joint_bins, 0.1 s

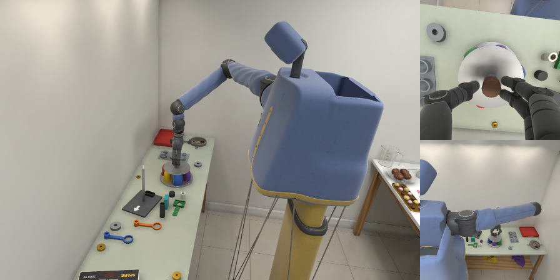R joints 83 74 -114 111 -61 -13 38, 552 -531 918, 0 0 -100, 5 100 0, 42, tips 0 -33 177, 15 32 178, -15 31 178. Torso joints 920. Base. Camera 406 1218 1979, -3 -89 -46, -100 -1 8

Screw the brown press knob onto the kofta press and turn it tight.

128 128 127 128 129 128 93 71 128 128 128 128 128 128 128 128 128 128 128 128 128
